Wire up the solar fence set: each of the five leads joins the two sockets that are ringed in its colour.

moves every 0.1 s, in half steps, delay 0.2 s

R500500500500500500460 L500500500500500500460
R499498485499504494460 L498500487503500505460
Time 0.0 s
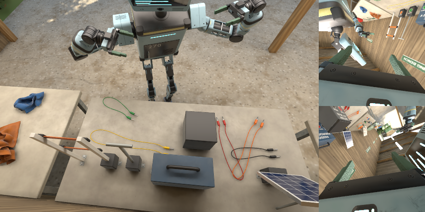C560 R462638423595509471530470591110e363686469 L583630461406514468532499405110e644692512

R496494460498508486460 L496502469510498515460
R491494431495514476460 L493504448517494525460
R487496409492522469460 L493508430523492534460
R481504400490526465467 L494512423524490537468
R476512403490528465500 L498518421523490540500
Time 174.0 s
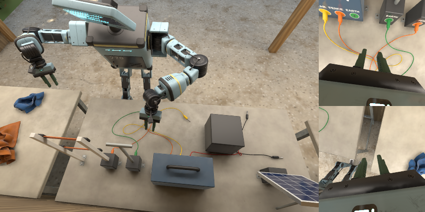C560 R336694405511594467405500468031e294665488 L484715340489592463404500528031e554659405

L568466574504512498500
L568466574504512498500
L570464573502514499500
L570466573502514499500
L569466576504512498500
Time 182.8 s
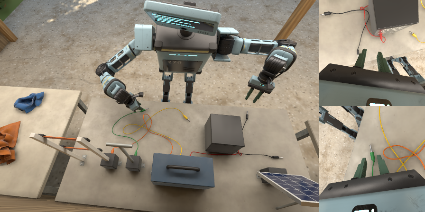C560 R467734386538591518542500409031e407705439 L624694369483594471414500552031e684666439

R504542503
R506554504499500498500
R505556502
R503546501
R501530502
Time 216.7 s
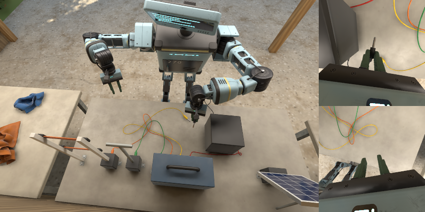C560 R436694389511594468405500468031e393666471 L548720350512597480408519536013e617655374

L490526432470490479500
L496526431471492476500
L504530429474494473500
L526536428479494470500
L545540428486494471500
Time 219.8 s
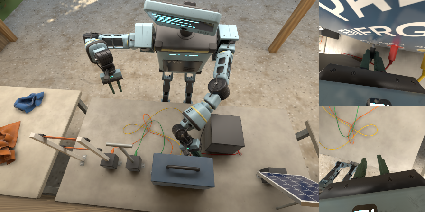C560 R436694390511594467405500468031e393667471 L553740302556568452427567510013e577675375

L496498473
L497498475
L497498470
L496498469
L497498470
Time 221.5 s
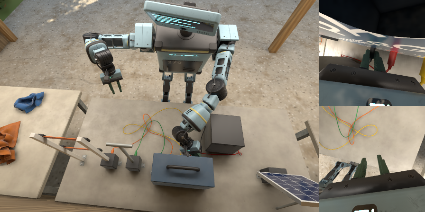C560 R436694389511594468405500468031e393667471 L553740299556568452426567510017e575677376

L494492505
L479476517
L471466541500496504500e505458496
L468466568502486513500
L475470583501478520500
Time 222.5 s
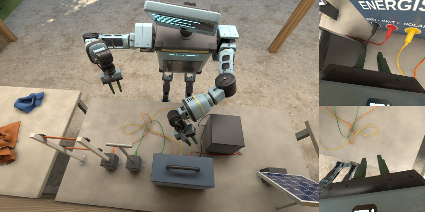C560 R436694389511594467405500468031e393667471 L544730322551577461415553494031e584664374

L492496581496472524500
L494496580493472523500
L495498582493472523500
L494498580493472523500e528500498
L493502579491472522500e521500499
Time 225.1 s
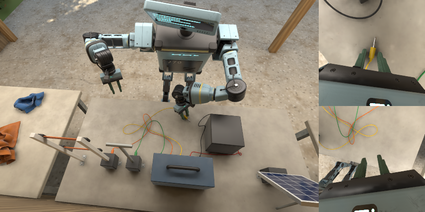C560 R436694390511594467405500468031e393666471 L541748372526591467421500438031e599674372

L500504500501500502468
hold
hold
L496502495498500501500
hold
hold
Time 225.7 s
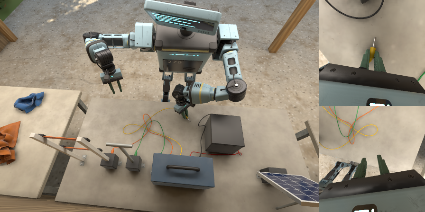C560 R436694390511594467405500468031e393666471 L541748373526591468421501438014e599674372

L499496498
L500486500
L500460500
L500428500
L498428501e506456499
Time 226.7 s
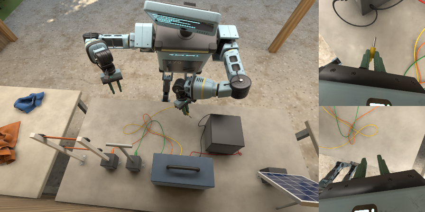C560 R436694389511594467405500468031e393667471 L541734373526591467421500438013e600666372

L515496499507500506500
L533490500514502511500
L556484497519502517500
L574480498524502517500
L584478500524504517500e630494531
L588478503520506515500
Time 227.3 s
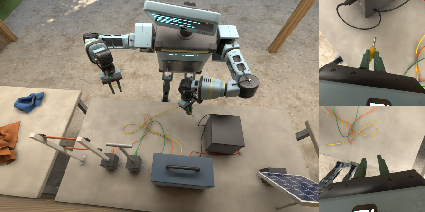C560 R436694389511594467405500468031e393667471 L546733372520594473421500439013e613666372

L590476504514508511500
L592478507509512505500
L593480509500518500500
L591480510493522494500e582488561
L583482511489526492500e573490560
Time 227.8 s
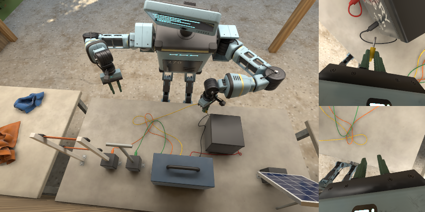C560 R436694389511594467405500468031e393666471 L572726373506599490417499445013e646665384

L578484510488528493500e569498567
L583488507486528493500e572502581
L590488504484528494500e573508598
L593490496487526495500e569514607
L594488484489522496500e560514611
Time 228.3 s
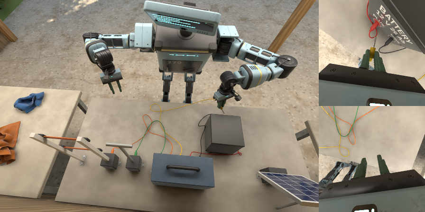C560 R436694389511594467405500468031e393667471 L593722375507598480407499465013e668664404

L594492473490520498500
L588494467490518498500
L577496466492514497500
L562496468495510498500
L544498477496506500500
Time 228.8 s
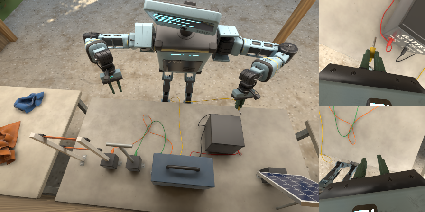C560 R436694390511594467405500468031e393666471 L621719371503595468401499488013e682668433

L530498484497504499500
L515500490
hold
L500500500
hold
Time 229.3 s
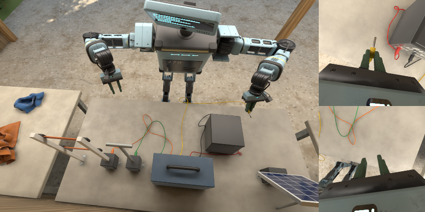C560 R436694390511594467405500468031e393666471 L632719365502594465400500494013e684669440

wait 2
L514496482498502501500
L531490463497506499500
L545486445497506499500
L551482429496508500500
L552480418496508500500
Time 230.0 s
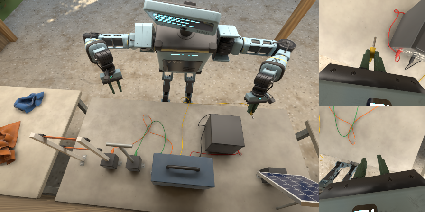C560 R436694390511594467405500468031e393666471 L635718361502593464400500495013e684669440

L545482414496508500500
L536486412496508500500
L528486409496508500500
L520488406497508499500e476482432
L513490403496506497500
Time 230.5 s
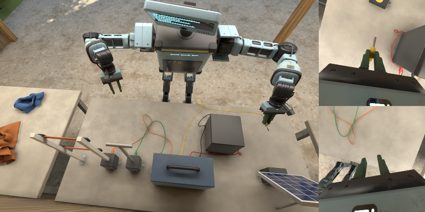C560 R436694389511594467405500468031e393666471 L648713339498592461400499503013e682668430

L508488401495506498500
L504492405496506500500
L502496417497504499500
L500498429497502499500
L496498449
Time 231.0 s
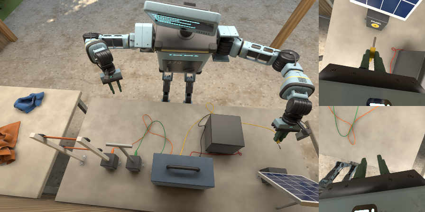C560 R436694389511594467405500468031e393667471 L651711315496591459400500510013e672664410

L496500469
L498500486
L500500496
hold
hold
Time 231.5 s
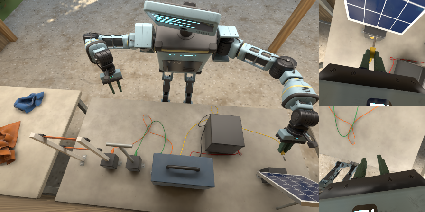C560 R436694389511594467405500468031e393667471 L650711300495591458401500511013e664664400

hold
L500518500
L500542500
L501564502502502499500e500516500
L499578503e498518496
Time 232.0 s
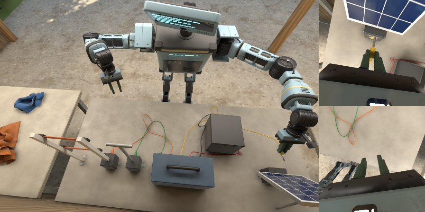C560 R436694390511594467405500468031e393667471 L650713300495591458401500511013e664665400

L496584497502502499500
L498582492
L498562486
L499544483
L498524486500502500500
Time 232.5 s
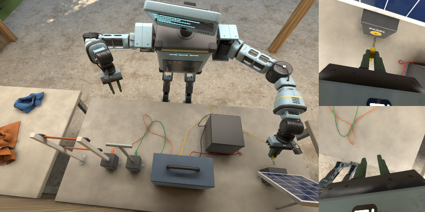C560 R436694389511594468405500468031e393667471 L650734299495591460401500513013e663671398

L498512492
hold
hold
hold
hold
hold
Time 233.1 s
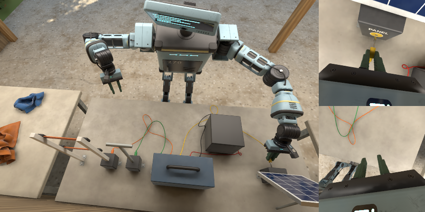C560 R436694389511594467405500468031e393667471 L650739297494591460401500513013e659675395

L498502496502498499500
L497502493
L497502493
L499500494
L498500492
L498500490
L498500487
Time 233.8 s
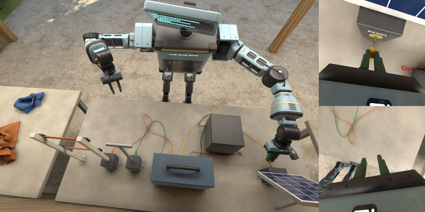C560 R436694389511594468405500468031e393667471 L649740295495592461401500513013e658675393

L499500485
L499500483
L499500483
L498500481
L499500479
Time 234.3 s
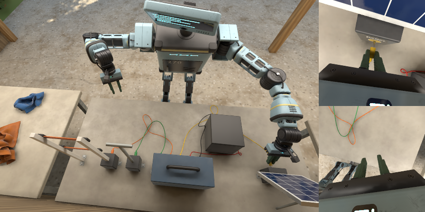C560 R436694390511594467405500468031e393667471 L649740292495592461401500513013e654676390

L499500479
L497500475497498499500
L497500470
L497500466
L498500468
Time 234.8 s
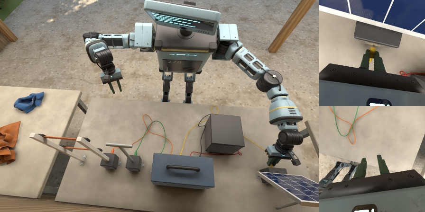C560 R436694390511594467405500468031e393667471 L648740290495592462401500513013e648677386

L497500466
L497500466
L498500468
L500500476
L500500487
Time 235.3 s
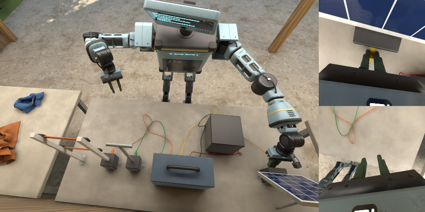C560 R436694391511594467405500468031e393667471 L648740288495594465401500513013e641678382

L499500494
L498500496
L498498496
L498498496
hold
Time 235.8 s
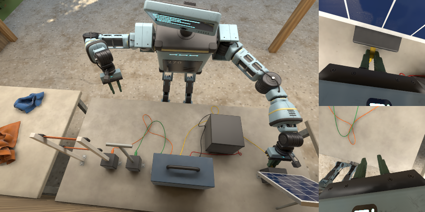C560 R436694389511594467405500468031e393667471 L648740288496593462401500513013e647677385

hold
L499498498496500502518
hold
hold
hold
L502490504e512486506
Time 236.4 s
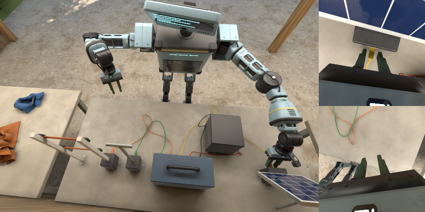C560 R436694390511594467405500468031e393667471 L648740288495592461401500513031e647677385

L502468513
L503444525
L505424538504500500500
L504414545
L502410546506500499500
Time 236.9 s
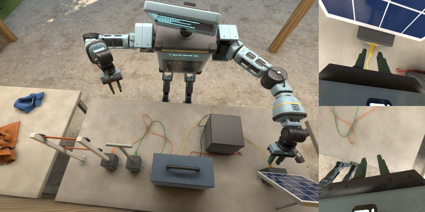C560 R436694389511594467405500468031e393667471 L649731292495592461401500512031e653672389

L505418542506500499500
L504430536505500502500e521466525
L503446530504500500500
L501462521504500500500
L501478511
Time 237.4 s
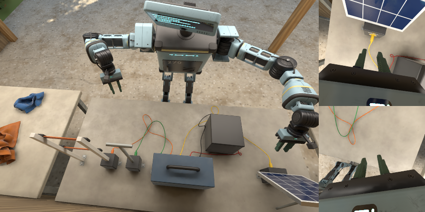C560 R436694389511594467405500468031e393667471 L650709303496594465401500512031e663662398

L500492504
hold
L500500500
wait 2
B500501500
B499504500
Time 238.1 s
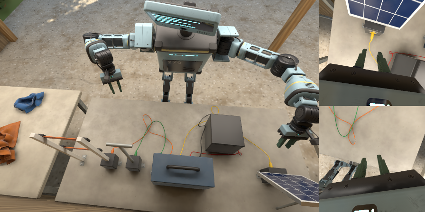C560 R436694390511594468405500468031e393667471 L650705305496594467401500512031e664660400

B498508500
B498512500
B497515500
B496519500
B496522500
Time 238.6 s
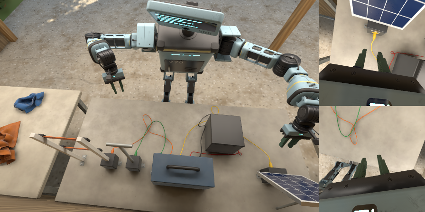C560 R440694390511594467405500468031e396667471 L654705305496594467401500512031e667660400

B495525500
B494528500
B494531500
B494533500
B493535500
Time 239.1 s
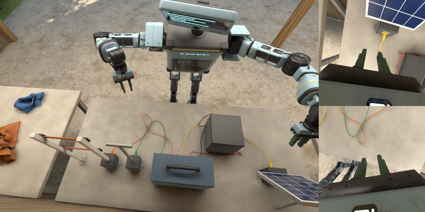C560 R454694391511594468405500468031e409667472 L668705307496594467401500512031e680660401

B493536500
B493537500
B492538500
B492538500
B493538500
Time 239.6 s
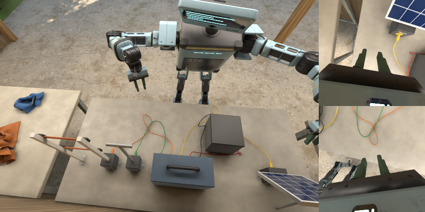C560 R472694393511594467405500468031e429667474 L686705308496594467401500512031e700660403

B493537500
B493536501
B493534501
B493532500
B494530500
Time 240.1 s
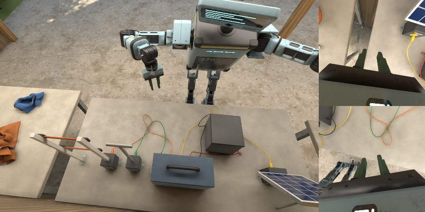C560 R495694394511594468405500468031e450667475 L709705310496594467401500512031e721660405

B495528500
B495525500
B495522500
B496518500
L498498501 B497515500
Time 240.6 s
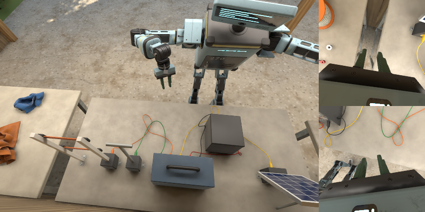C560 R509694396511594468405500468031e466667477 L723705311496594467401500512031e737660406

B498511500
B499507500
hold
hold
hold
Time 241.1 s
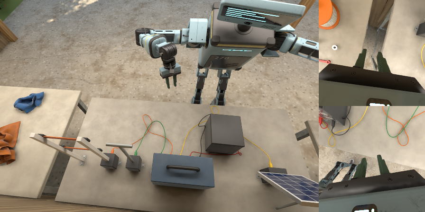C560 R517694396511594468405500468031e474667478 L731705312496594467401500512031e745660407

hold
hold
R519516493501498497469 L476506500498506501468
R538534486501496493500 L446510499494514501500
R555552480501494488500 L420518496492520502500
